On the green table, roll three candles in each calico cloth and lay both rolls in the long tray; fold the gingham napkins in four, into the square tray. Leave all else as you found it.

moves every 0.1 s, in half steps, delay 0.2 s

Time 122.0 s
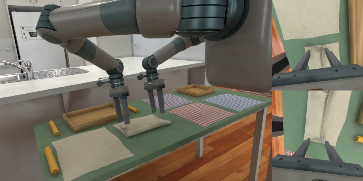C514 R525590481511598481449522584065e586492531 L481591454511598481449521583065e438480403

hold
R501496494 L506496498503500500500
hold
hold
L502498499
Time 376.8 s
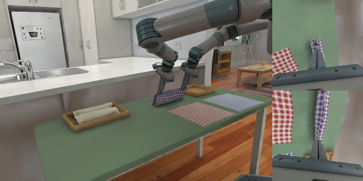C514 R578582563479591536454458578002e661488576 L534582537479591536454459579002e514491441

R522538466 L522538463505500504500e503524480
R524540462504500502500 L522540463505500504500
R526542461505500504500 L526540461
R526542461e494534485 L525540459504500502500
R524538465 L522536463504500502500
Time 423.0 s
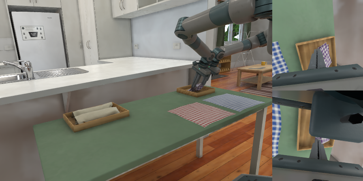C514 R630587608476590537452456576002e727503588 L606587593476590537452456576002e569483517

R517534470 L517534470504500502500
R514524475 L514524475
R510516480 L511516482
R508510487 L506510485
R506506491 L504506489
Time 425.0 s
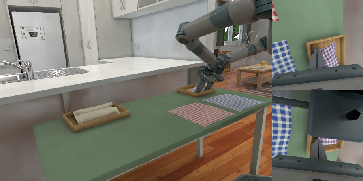C514 R634596602474588539452453575002e731509585 L610595586475589539452454575002e570489517

R486464518498500497500 L486466518497500500500
R482458523498500497500 L482458523496498498500
R482456526498500497500 L480456527
R480454527498500497500e476464515 L480454530496500498500
R480452527498500497500 L480454527496500498500
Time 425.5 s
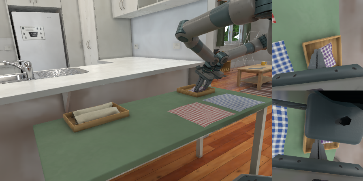C514 R631590605476589538452455575002e728505587 L607590590475589538452455575002e569484517

R480450527495500496500 L480452527496500498500
R480450527495500496500 L482450529496500495500e497468502
R479448528495500496500 L480450530496500495500
R478448531495500496500 L478448531495500496500
R477448532 L478448531
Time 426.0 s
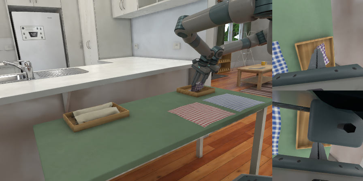C514 R627581612478591535451458576002e724498590 L603581596477591535451458577002e568478518

R477450532496500498500 L478450531496500498500
R477454532 L478452531
R477454532499500498500 L477454532499500498500
R476456535 L476456535
R473458538 L473458538
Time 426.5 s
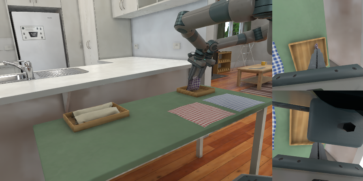C514 R623571619479592532450462578002e719492592 L599571604479592532450462578002e569473518

R469458543 L471460542
R469460543 L468460544e521496512
R471462544e461478501 L469462543e524496512
R471466539 L473464540e527496512
R477472532 L478472531e523502510
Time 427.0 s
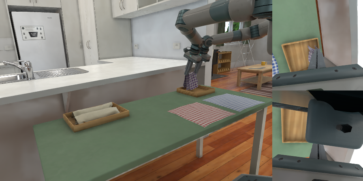C514 R617563628480593532450462578002e713488593 L593563612479593532450462578002e571471519

R482478523 L484480522
hold
L494492505
hold
hold
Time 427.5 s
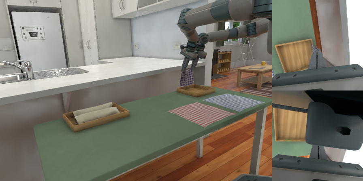C514 R613559633480593532450462578002e709485593 L590559618479592532450462578002e574470521

hold
hold
hold
hold
hold
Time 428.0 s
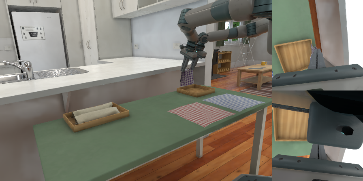C514 R613559634480592532450462578002e709485593 L589559619479592532450462578002e574470521

hold
hold
hold
hold
hold
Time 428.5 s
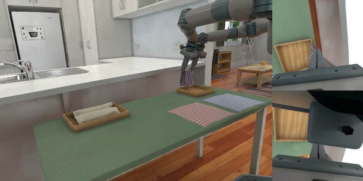C514 R613559634480593532450462578002e709485593 L589559619479592532450462578002e574470521

hold
hold
hold
hold
R499498498 L499496498
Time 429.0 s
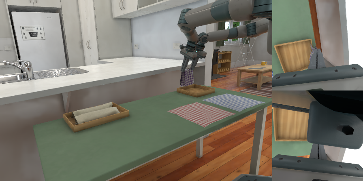C514 R613559634480593532450462578002e709485593 L589559619479592532450462578002e574470521

R493498508 L493498508
R487498520501500502500 L486500518
R478500537504500502500 L475502534503500500500
R470504547505500504500 L467502547507500502500
R469506548505500504500 L466504548
R472506543506500505500 L468508541508500504500
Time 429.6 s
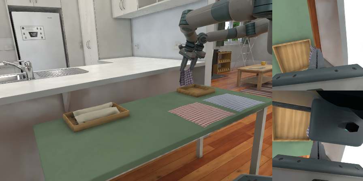C514 R611559638479592533450461578002e705486592 L587559623479592532450462578002e578474522

R478510531508500504500 L479510528508500504500
R487514520508500504500 L486516515509500506500
R491522512508500504500 L492522509
R495528506508500504500 L494530505506500505500
R495534504505500504500 L497534502505500504500
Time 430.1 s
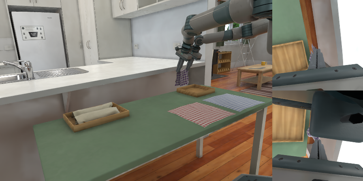C514 R606561645477591536451458576002e701488591 L582561630477591536451457576002e583478524

R498534501505500504500 L497532500505500504500
R502528496 L501528494
R504526489 L505524486
R510522483 L510520480
R514520475 L512518473e489500496
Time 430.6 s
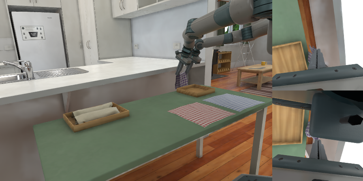C514 R605569646475588539452453575002e701493590 L581569631475589539452454575002e585484523

R517518470 L516518468
R519518466e518508501 L518518464
R522518466 L521518462
R522516463 L521518462
R523516460 L522516459
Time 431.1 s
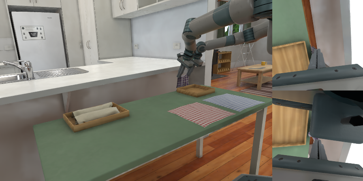C514 R608573641475588540453453574002e706495590 L585573626475588540453453574002e580482522

R526516458 L525514456
R527516455 L527514455
R527514455 L525514454
R527514455 L525514454
R527514455 L527514452
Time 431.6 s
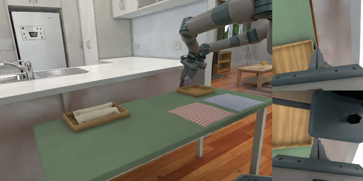C514 R613577634475588540453453574002e713497590 L589577618475588540452453574002e575481520

R527512455 L527514452e493494498
R528512454 L528512454e493496498
R528512454 L528512454
R528514454 L528512454
R526512458 L525512456
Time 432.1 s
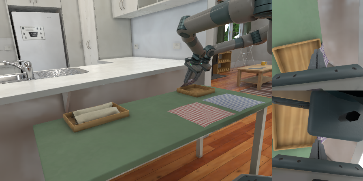C514 R619580625474588540453453574002e719499590 L595580609475588540452453574002e572480519

R525514459 L523514458
R525516459e515508496 L523516458
R523518460 L523518460
R521520462 L521520462
R521522464 L520524463
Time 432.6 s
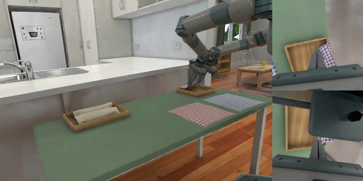C514 R624584617475588540453453574002e724502589 L600583601475588540452453574002e570481518

R521524464 L521524464
R522524466 L522524466e504514499
R520524467 L520524467e510514503
R519522468 L519522468
R517522470 L517522470
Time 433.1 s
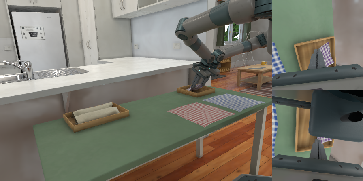C514 R629589610475588540453453574002e728505587 L605589594475588539452453574002e570483518

R516522471 L516520471
R514518475 L514520472
R514516475 L514516475
R512514479 L512512479
R510510483 L510508483
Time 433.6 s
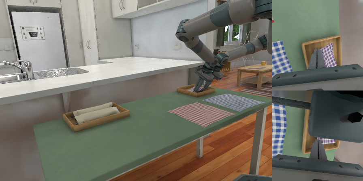C514 R632593604475588540452453574002e730508586 L608593589475588539452453575002e571486517

L506506488
hold
hold
R500498497
hold
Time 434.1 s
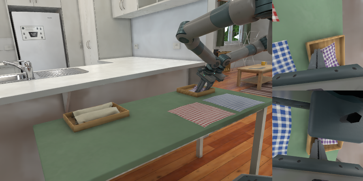C514 R634595602475588539452453574002e731509585 L610595586475588539452453575002e571488517

hold
R500498497
hold
hold
L499498498
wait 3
R500496497500500500510 L500496497500500500510
R500496497500500500516 L500496497500500500516
R500494497 L500494497
R500492497 L502494496
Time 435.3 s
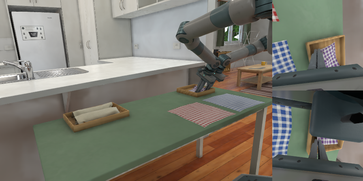C514 R634595602475588539452453574018e731509585 L610595586475588539452453575016e571488517

R502490496 L501490494
R502486493500500500503 L502488493500500500503
R506482491499500498500 L503482490
R506478488 L505478486
R508474487 L506472485499500498500
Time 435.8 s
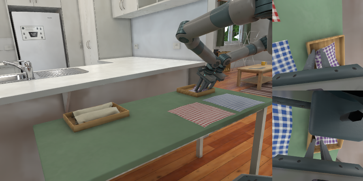C514 R634594601475588539452453575021e732508585 L610594586475589539452453575021e570487517

R508470484498500497504 L505470484498500497504
R510462483494500495500 L504462479494500495500
R512454479488500491503 L502454473487500492503e483460498
R511444474480500487500 L500444467482500489500e475448494
R512440473476502485500 L497440462476500485500
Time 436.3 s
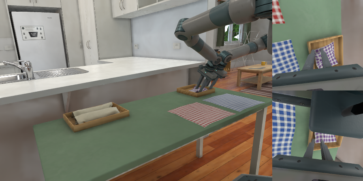C514 R636588599476590537452456576028e733505587 L611588583477590537452456576028e567481516

R511444474476502485500 L496446465476500485500
R509456478480500487500 L496456471480500487500
R506472485 L497472482487500492500
R503486490494500495503 L499486488494500495503
hold
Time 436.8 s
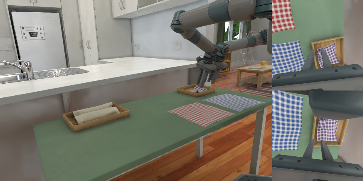C514 R638578594485596524449472581028e731497590 L611578577485596524448472581028e562473514

hold
hold
hold
L500498497
hold
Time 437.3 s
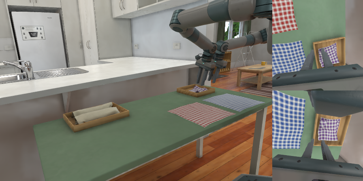C514 R639577594487597522448474582031e731497590 L611577576486597522448474581031e561472514

hold
R498498491e494496502 L497498490
R496498481497500500500 L492498479497500500500
R494498465496500498500 L485498459496500498500
R491498447495500496500 L479500441495500496500
R486500431494500495500 L471500422492500496500
R483500418491500494500 L465500406491500494500e439490455
R481502407490500493500 L459502391490500493500e433490447
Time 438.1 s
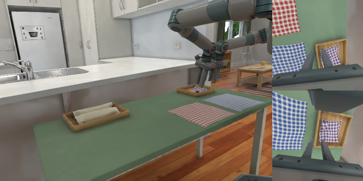C514 R637577588487597520448476582031e727497590 L608577570487597520448476582031e555472510

R478502397488500491500 L454502382487500492500
R476502391488500491500 L451504374487500492500
R473502388487498492500 L449504371487500492500
R472504386487498492500 L448504369487500492500
R469504386488500494500 L447504372488500494500e429492418
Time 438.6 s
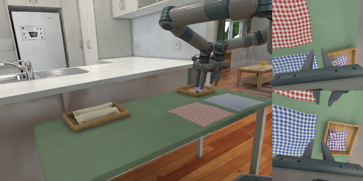C514 R633578569492599513447485584031e716501589 L599578547492599513447485583031e540470497

R470506390491500494500e421526481 L448506377488500494500
R468506397491500494500 L448506384491500494500
R467508402494500495500 L446508388492500496500
R463512403494500495500 L446512391492500496500
R459518401495500496500 L443518390e440534383
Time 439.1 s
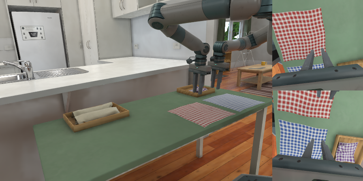C514 R627579548496600506446493584031e703506586 L589579524496600506446493584031e529469483

R456522401493500498500 L440522390493500498500e442540371
R454528402 L440528390493500498500e449554361
R456530408496500498500 L442532399e462546372
R461534421 L450534413496500498500
R467536435497500500500 L459538428e482532409
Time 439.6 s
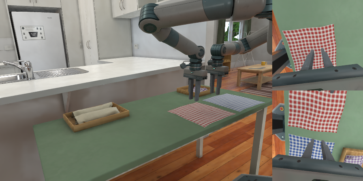C514 R618584526499600501446499584031e683515577 L576584500499600501446498584031e515476453

R476542451 L471542447e489540426
R480546463 L479546461e497544445
R486548475 L484546475
R491546482 L490544483
R494536489 L494536489
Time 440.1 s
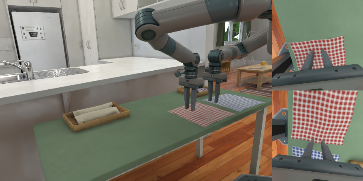C514 R611592515500600500446500584031e675522569 L568592487500600500446500584031e513484438

R499528496 L501526494
R502516499 L502516499
R502510499 L502510499
R502506499 L502506499
hold
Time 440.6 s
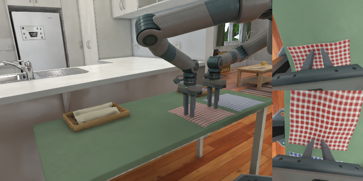C514 R610599513500600500446500584031e675525567 L567599486500600500446500584031e513488437

hold
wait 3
R503498500 L504498502
R506498501
L504498502
hold
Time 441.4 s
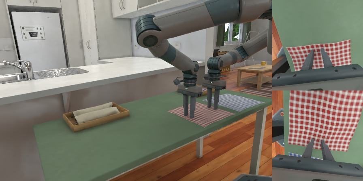C514 R610600513500600500446500584031e675525567 L567600486500600500446500584031e513488438

hold
hold
R498500504 L500498503
R495500506 L496498505
hold
hold
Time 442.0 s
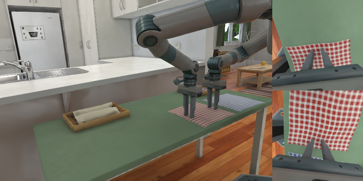C514 R610600514500600500446500584031e676525567 L567600486500600500446500584031e513488438

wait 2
L503500500
R503500500
R503504500 L503504500
R503506500 L502504499
R503506500500500500496 L502504499500500500496
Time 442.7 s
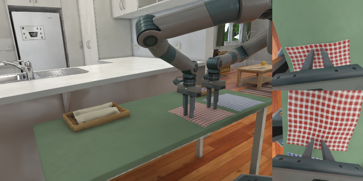C514 R609600514500600500446500584031e675525567 L566600487500600500446500584031e513488438

R503506500 L502506499
hold
L502504499
R503506500500500500492 L502504499500500500492
hold
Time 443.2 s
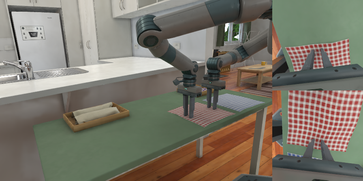C514 R609600514500600500446500584027e675525567 L566600487500600500446500584027e514488438

R503504500500500500496 L502502499500500500495
hold
R504504499500500500494 L502502499500500500494
hold
R504504499500500500497 L502504499500500500495
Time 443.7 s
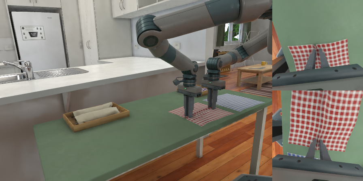C514 R609600514500600500446500584010e675525567 L567600487500600500446500584011e514488438

hold
R503504500500500500495
L502502499
hold
hold
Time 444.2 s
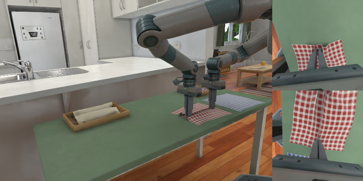C514 R609600514500600500446500584002e675525567 L567600487500600500446500584008e514488438

hold
L502504499
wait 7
L502498499
hold
hold
L502498499500500500495
hold
hold
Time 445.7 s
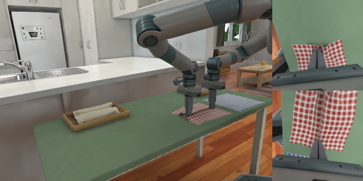C514 R609600514500600500446500584002e675525567 L567600487500600500446500584002e514488438

hold
hold
L503498500500500500514
hold
hold
hold
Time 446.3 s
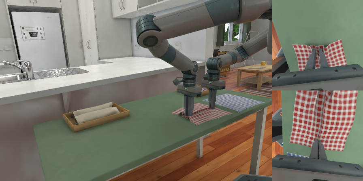C514 R609600514500600500446500584002e675525567 L567600487500600500446500584016e513488438

L502498499500500500512
hold
L502498499500500500516
hold
hold
hold
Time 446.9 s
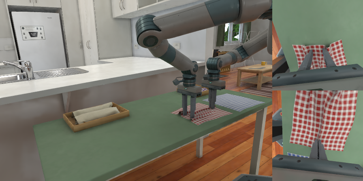C514 R609600514500600500446500584002e675525567 L567600487501600500446500584044e513488438

L500498500
L500498500500500503500
L500496500
L500494500
L500494500
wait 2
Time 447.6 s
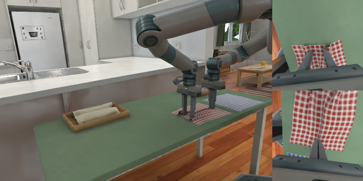C514 R609600514500600500446500584002e675525567 L566600487500600500446500584044e513488438

hold
L504498505500500500497
L506500508
L508500511
L508500511
L507500510
